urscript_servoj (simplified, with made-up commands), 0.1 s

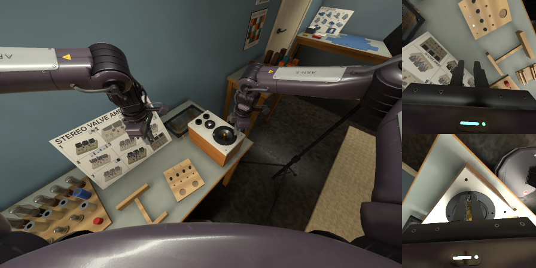R joints 108 29 -121 87 -68 17 57, 540 -172 1000, 0 0 -100, -100 0 0, 8. L joints 130 44 -124 118 -74 22 68, 429 196 1093, 0 0 -100, -100 0 0, 18. Torso joints 803. Base. Head 0 52. Camera 132 0 1507, 61 0 -79, 0 -100 0
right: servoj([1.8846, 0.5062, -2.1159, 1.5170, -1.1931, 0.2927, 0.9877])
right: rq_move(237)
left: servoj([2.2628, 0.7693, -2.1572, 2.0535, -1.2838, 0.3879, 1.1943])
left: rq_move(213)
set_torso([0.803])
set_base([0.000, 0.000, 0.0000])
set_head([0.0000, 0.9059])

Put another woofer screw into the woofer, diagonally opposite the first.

right: servoj([1.8724, 0.5046, -2.1193, 1.5097, -1.1843, 0.2856, 0.9842])
right: rq_move(255)
left: servoj([2.2619, 0.7680, -2.1574, 2.0515, -1.2835, 0.3881, 1.1936])
set_head([-0.0029, 0.9046])
